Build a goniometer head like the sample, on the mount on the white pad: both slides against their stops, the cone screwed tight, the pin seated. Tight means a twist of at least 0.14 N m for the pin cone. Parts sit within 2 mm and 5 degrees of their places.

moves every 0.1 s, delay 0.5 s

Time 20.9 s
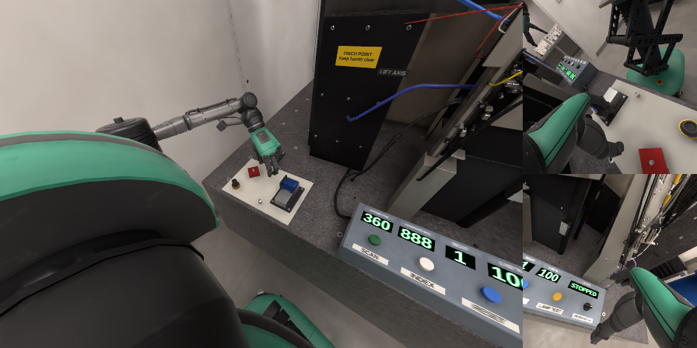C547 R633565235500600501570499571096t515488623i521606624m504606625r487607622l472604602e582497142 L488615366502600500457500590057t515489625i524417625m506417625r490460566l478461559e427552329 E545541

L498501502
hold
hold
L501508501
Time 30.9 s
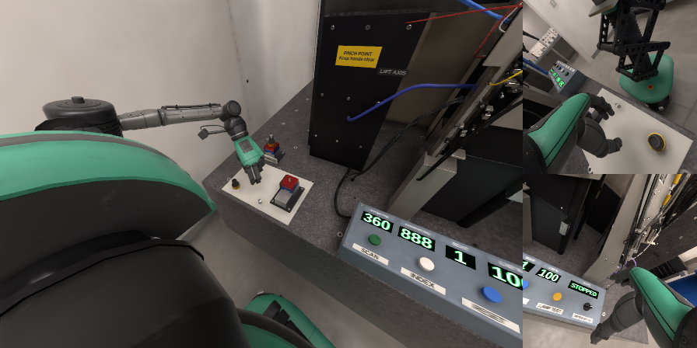C547 R633565235500600501570499571096t515488623i521606624m504606625r487607622l472604602e582497142 L474615356500600501440499580043t515482625i523424625m506424625r490460566l479461560e411534321 E545541

L489503502501490500500
L494501502501495500500
L497500500500498500500
hold
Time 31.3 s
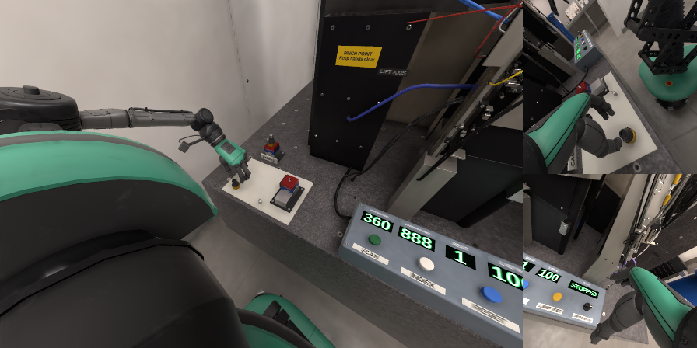C547 R633565235500600501570499571096t515488623i521606624m504606625r487607622l472604602e582497142 L463617359500600500413500550043t515482625i523424625m506424625r490460566l479461560e404527315 E545541

hold
hold
L502505499
L503511498
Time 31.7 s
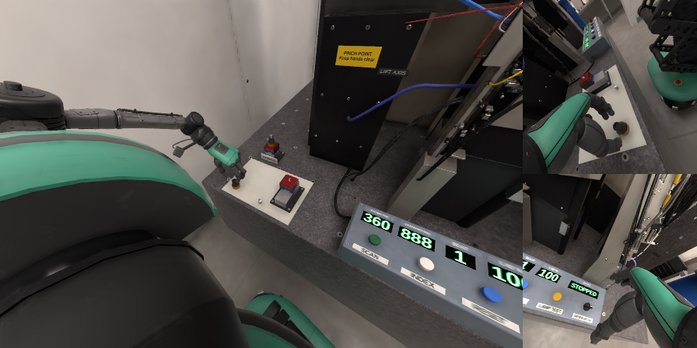C547 R633565235500600501570499571096t515488623i521606624m504606625r487607622l472604602e582497142 L460618360500600500409499541043t515482625i523424625m506424625r490460566l479461560e403525313 E545541

L503518498
L501521500
L500520500
L499516500t500496499i500502500m500502500
L500509500t500490499i500508500m500508500
